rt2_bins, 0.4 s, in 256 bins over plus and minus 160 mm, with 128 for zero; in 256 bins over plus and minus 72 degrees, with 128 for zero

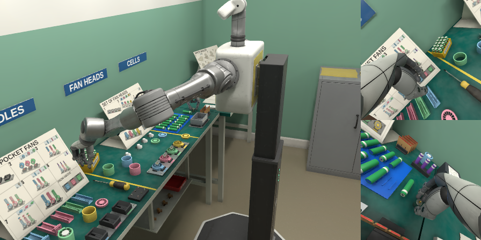R 493 -588 28, 0 1 -100, 100 0 0, 21, tips 15 32 134, 25 69 136, 6 69 136, -11 43 71. L 571 500 170, 0 0 -100, -97 26 0, 22, tips 15 -32 134, 26 -69 135, 7 -70 135, -11 -44 71. Base. Camera -268 1404 863, 37 -84 -40, -92 -39 -4

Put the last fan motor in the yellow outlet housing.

0 128 128 128 128 128 128 216 128 131 128 128 124 128 128 125 128 128 128 128 128 128 128 128 128 128 202 128 128 128 128 128 128 128 128 128 128 128 128 128 128 128
